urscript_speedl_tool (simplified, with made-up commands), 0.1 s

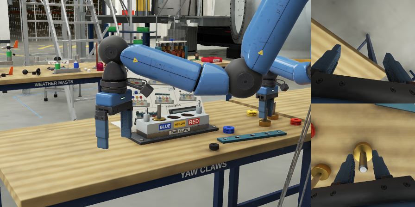R 469 414 1619, 0 100 0, -74 0 -68, 39. L -101 315 970, 0 100 0, -48 0 -88, 94. Base. Camera 463, 0 22 97, 100 -1 0

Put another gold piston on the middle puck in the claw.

right: speedl(in_tool([0.000, 0.001, 0.010, 0.00, 0.00, 0.00]), a=5)
right: rq_move(255)
left: speedl(in_tool([0.000, 0.000, 0.000, 0.00, 0.00, 0.00]), a=5)
left: rq_move(0)
set_base([0.000, 0.000, 0.00])
